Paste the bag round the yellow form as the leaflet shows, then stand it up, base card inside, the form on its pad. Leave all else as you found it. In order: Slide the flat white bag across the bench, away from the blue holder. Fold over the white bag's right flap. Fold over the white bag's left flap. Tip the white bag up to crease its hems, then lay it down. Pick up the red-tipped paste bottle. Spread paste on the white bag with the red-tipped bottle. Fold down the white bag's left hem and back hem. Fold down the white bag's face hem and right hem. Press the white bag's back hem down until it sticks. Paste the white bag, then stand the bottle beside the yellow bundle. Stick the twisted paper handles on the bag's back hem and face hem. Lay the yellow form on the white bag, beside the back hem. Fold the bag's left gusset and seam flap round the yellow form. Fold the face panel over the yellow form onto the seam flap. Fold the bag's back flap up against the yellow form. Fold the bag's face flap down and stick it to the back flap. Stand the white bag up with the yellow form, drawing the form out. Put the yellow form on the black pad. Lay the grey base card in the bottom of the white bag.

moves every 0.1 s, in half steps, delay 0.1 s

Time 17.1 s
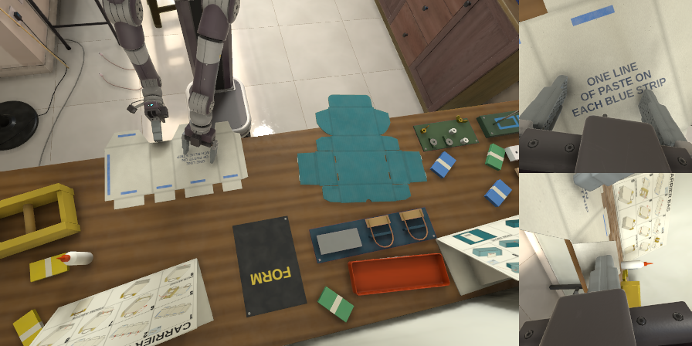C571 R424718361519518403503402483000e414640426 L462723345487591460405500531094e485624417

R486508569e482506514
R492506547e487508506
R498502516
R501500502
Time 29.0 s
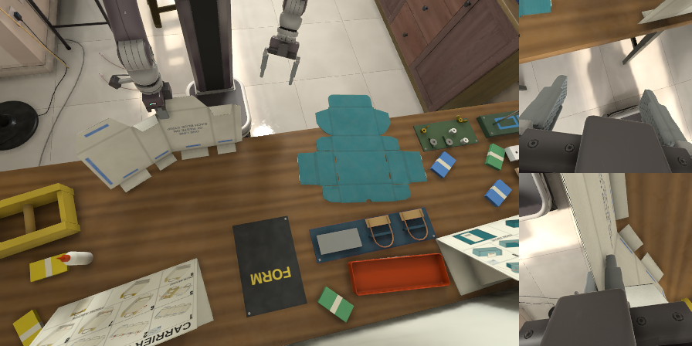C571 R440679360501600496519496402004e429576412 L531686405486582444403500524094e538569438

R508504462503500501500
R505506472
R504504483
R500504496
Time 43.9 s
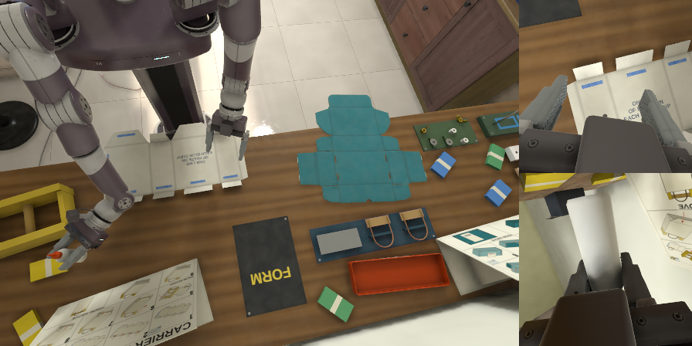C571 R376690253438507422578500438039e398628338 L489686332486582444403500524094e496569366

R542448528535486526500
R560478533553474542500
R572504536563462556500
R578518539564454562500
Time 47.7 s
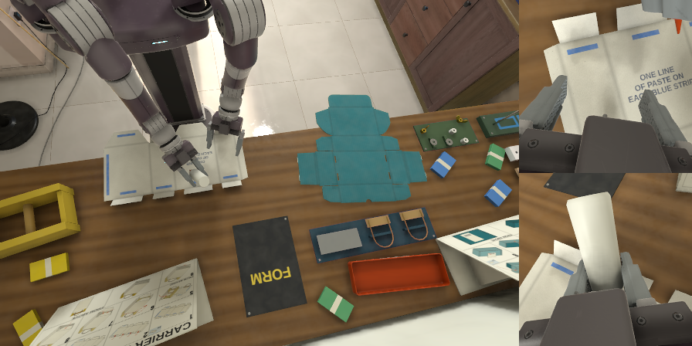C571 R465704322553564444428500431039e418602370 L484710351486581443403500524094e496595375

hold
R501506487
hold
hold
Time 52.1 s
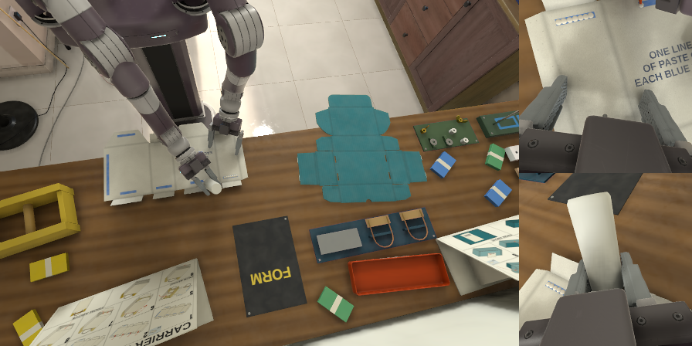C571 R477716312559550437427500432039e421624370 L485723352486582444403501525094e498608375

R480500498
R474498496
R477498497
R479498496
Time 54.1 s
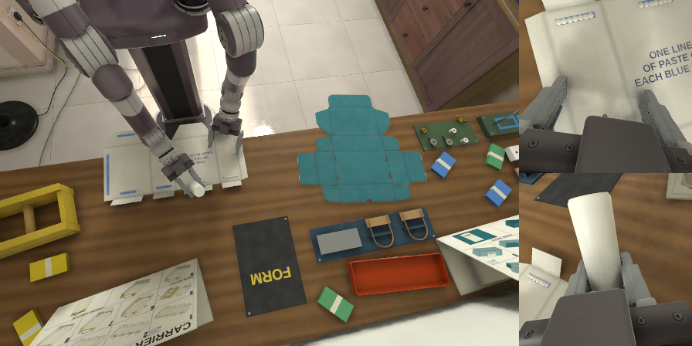C571 R459713308555550433423500436039e412618364 L485723352486581444403501525094e498608375

R421500478498524501500
R453510487498516501500
R481518495
R496512500
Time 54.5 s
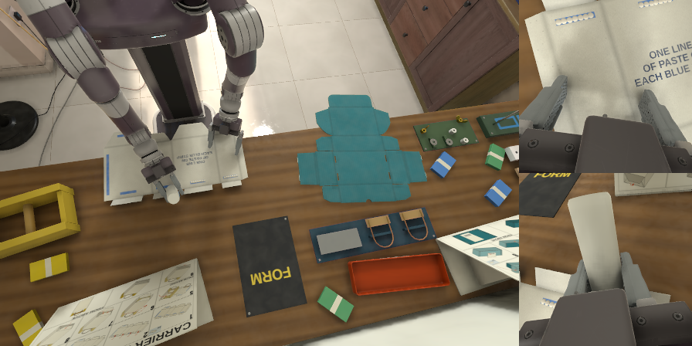C571 R445715304545550426414500448039e409620363 L485723352486582444403501525094e498608375

R496502502
R489498500
R482498499
R477498497
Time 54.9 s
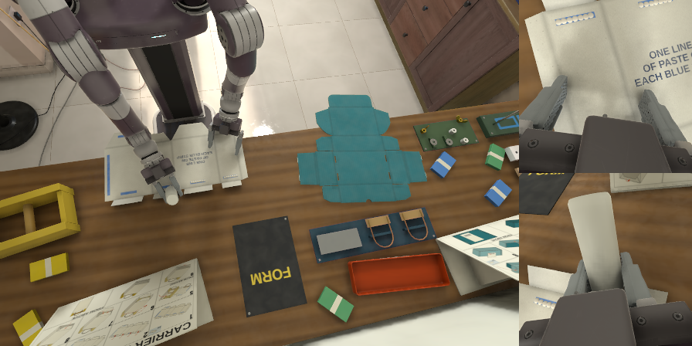C571 R444716304545550426414500448039e407620362 L485723352486582444403501525094e498608375

R477498497
R477498497
R476498495
R477498497
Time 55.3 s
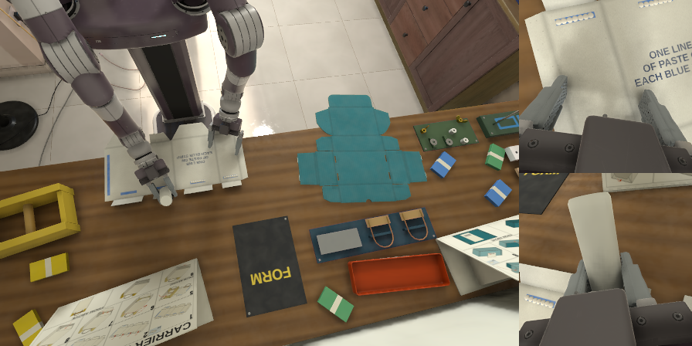C571 R439716303545550426414500448039e404620360 L485723352486582444403501525094e498608375

R477498497
R477498497
R479498496
R487498499
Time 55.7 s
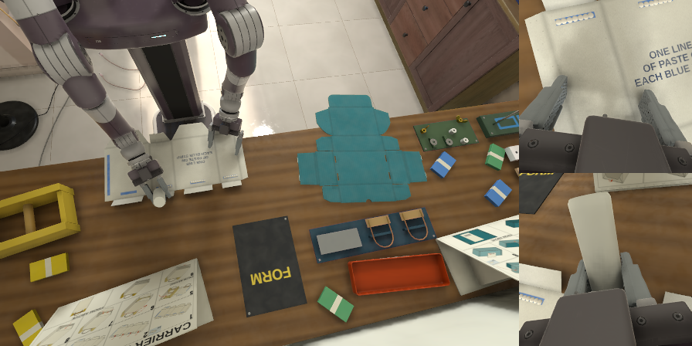C571 R434716302545550426414500448039e401619359 L485723352486582444403501525094e498608375

hold
R498488501
R490480498500502500500
R454484489500516500500
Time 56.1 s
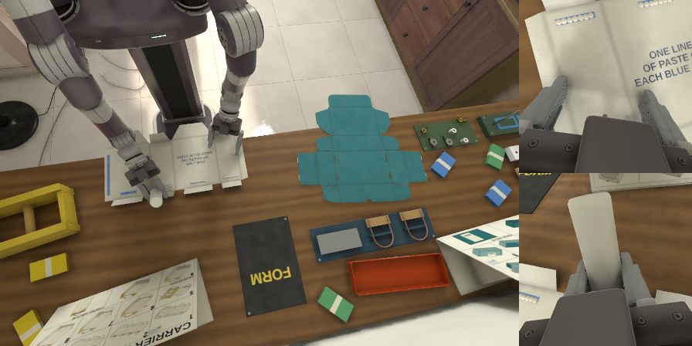C571 R433714302545550426414500449039e400617358 L485723352486582444403501525094e498608375

R418490481499528498500
R406498479499532498500
R413502481500532500500
R444510487498520501500
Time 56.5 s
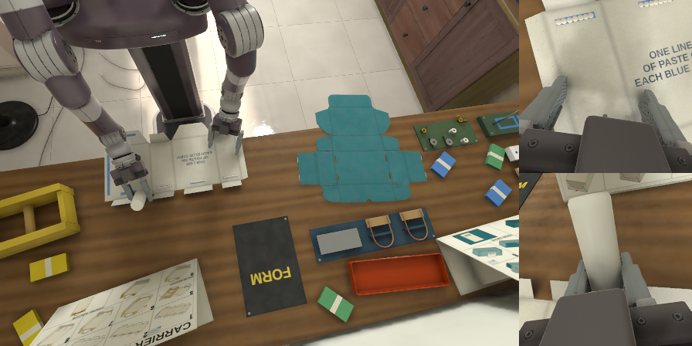C571 R416713298530550419406501466039e394616357 L485723352486582444403501525094e498608375

R479518496498508501500
hold
R499502503
R491500499
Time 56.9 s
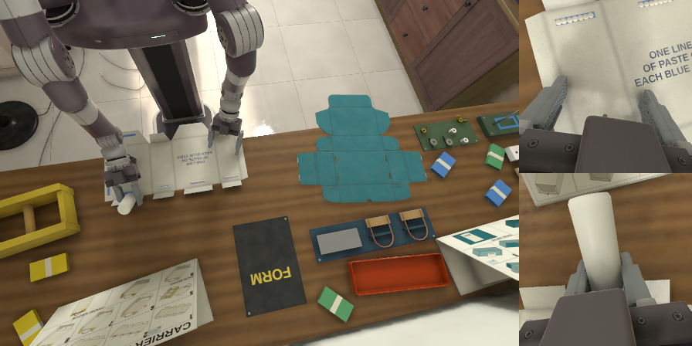C571 R411716297525550417404500472039e393619357 L485723352486582444403501525094e498608375

R481500497
R477498497
R475498498
R476498495500500500500
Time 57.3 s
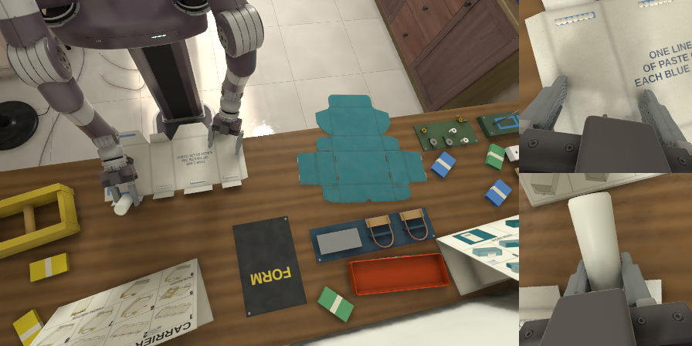C571 R408716296525550417404500472039e389619355 L485723352486582444403501525094e498608375

R477498497
R477498497
R477498497
R477498497
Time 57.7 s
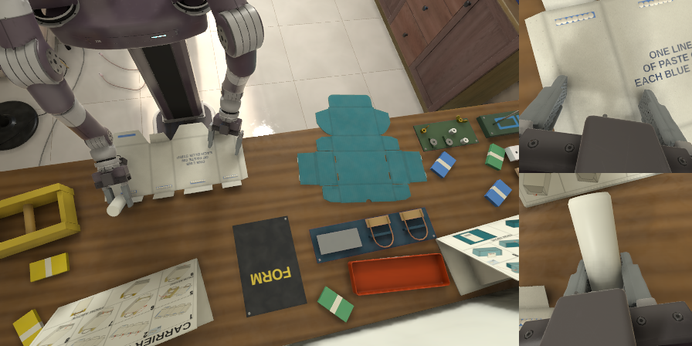C571 R403716295525550417404500472039e385619354 L485723352486582444403501525094e498608375

R480498498
R487498499
R496496500
R500486500
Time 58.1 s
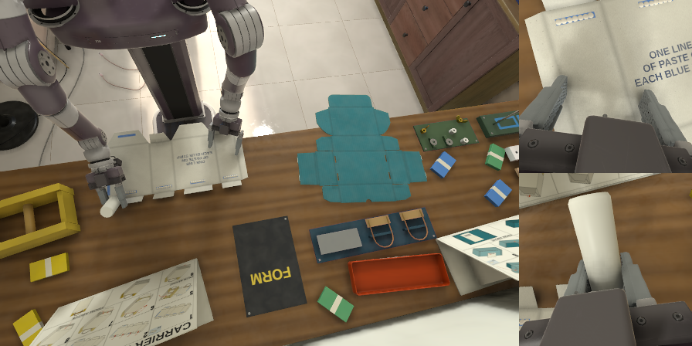C571 R399716295525550417404501472039e383618354 L485723352486582444403501525094e498608375

R501478502
R499484503
hold
hold
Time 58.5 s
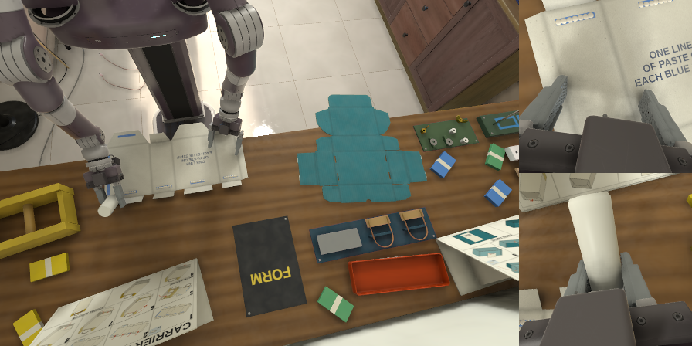C571 R399713295525550417404500472039e383616354 L485723352486582444403501525094e498608375

hold
R504472505 L498470501
R512452512501498502500 L498442494502498499500
R539468540512490508500 L502444475509486490500
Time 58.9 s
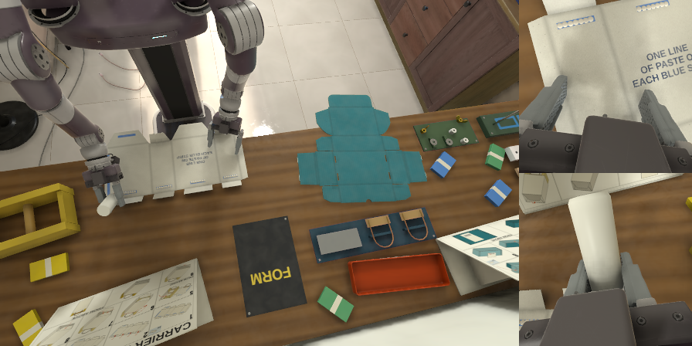C571 R400708296525550417404500471039e384610355 L485717351487582444403501524094e497601375

R565498570526480515500 L504464455515474480500
R579514582529474518500 L501482432520470481500
R582520584531474517500 L498492418523472488500
R584522588532474519500 L490496411526476500500
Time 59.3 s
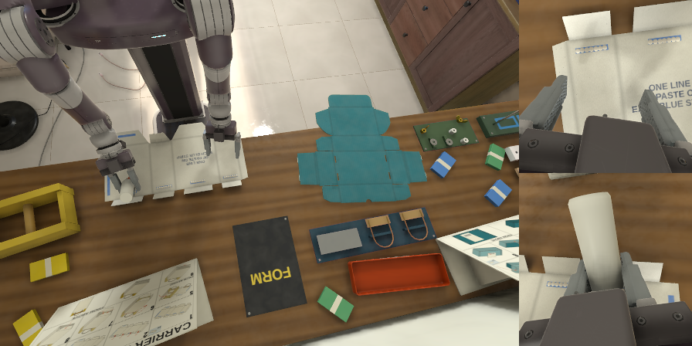C571 R416710312530569434410496456039e395601359 L485713338507590456401510505094e479592368

R579520588529476518500 L487498414528480510500
R563514571523480514500 L491496434524486511500
R545510548517486510500 L494494455517490508500
R534508540516488506500 L492496462514492507500
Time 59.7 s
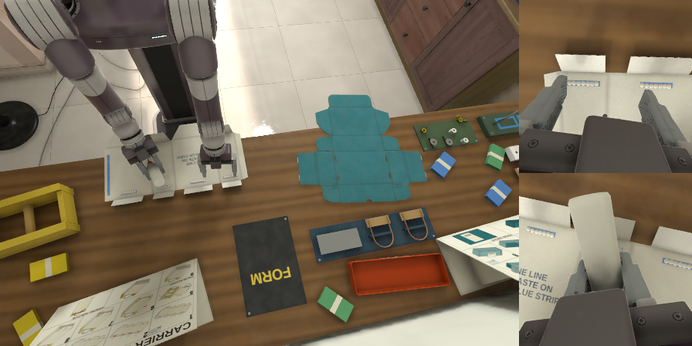C571 R430713326529583452418495443039e406597364 L483712322505596473400503494094e475592364

R533508540514490507500 L491498465513492505500
R539508546515488509500 L492498456515490504500
R551512558520484511500 L491498434518484505500
R553518562522482510500 L492496430517484504500
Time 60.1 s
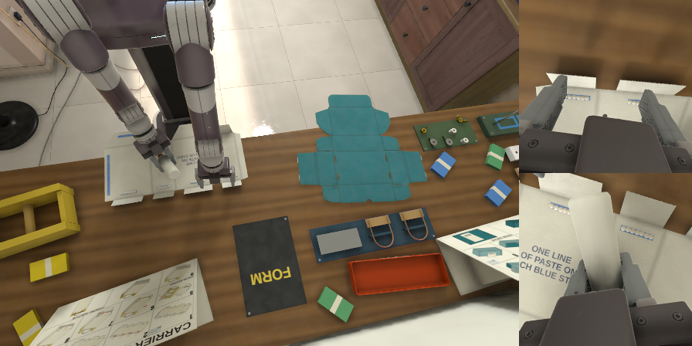C571 R439716336527590465424498435039e413596368 L481712311502599485401500486094e473599360

R538526542516488506500 L496496460510492502500
R518532521508494503500
R505534511 L497498503
R500530504
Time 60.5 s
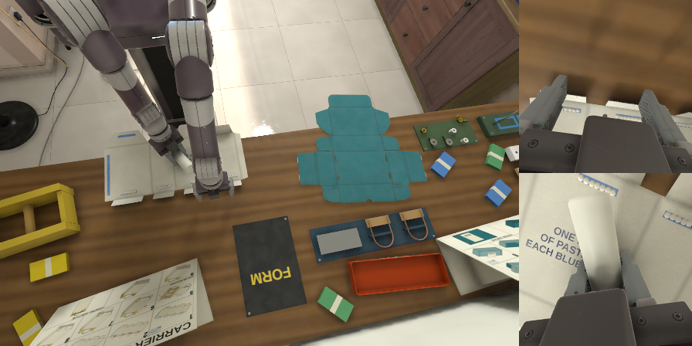C571 R444723342525593474428500430039e418602369 L481712306502599490402500482094e473603359

R498514501
hold
hold
hold
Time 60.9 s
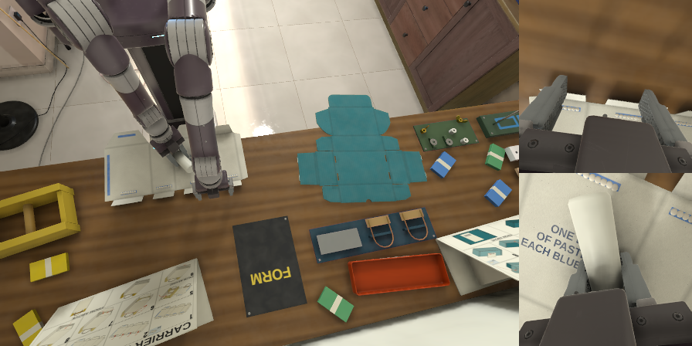C571 R444724342525593474428500430039e418603369 L481712306502599490402500482094e473604359

hold
L500520500500498500500
L500542500
L501546502
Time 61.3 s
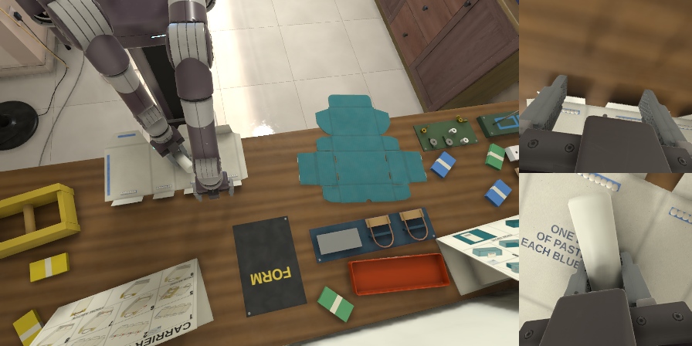C571 R444724342526593474428500430039e418603369 L481716306502599490402500481094e473608359

L501538506
L498526512
L496512517
L494494522
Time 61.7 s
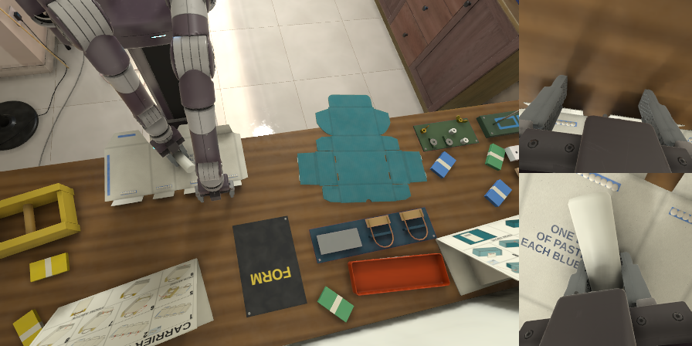C571 R444724342525593474428500430039e418603369 L481723308502599490402500481094e473613359

L493480525
L492478527
L492484532
L493494534
